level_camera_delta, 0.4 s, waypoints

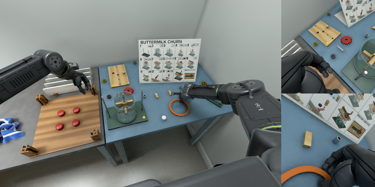R 267 724 516, -3 100 -8, 31 9 95, 19, tips 13 24 105, 20 55 106, 6 55 105, -8 34 55, -18 33 50. L -260 485 402, 27 88 -39, -3 -39 -92, 32, tips 13 -16 104, 20 -62 105, 5 -61 106, -8 -34 55, -18 -32 50. Base. Camera 738, 0 79 62, 100 0 0

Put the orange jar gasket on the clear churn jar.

R499502500500500500481t500508500i500491500m500491500r500500500l501500499 L500500500500500500499t500500500m500499500r500500499l500500500
